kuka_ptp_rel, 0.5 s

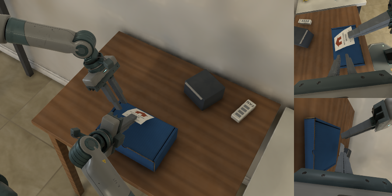R joints 21 27 -64 121 -24 -81 -22, 578 -100 172, 86 0 -50, 50 0 86, 0. L joints 67 23 -91 84 86 -54 -34, 625 -20 145, -1 -47 -88, -100 0 0, 21. Torso joints 897. Base. Camera 69 -477 1157, 50 31 -81, 52 -85 0

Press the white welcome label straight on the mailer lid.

R: PTP_REL {A1 -1.06, A2 0.20, A3 -1.43, A4 -3.27, A5 -2.11, A6 2.94, A7 2.85}
R: GRIP(0.0)
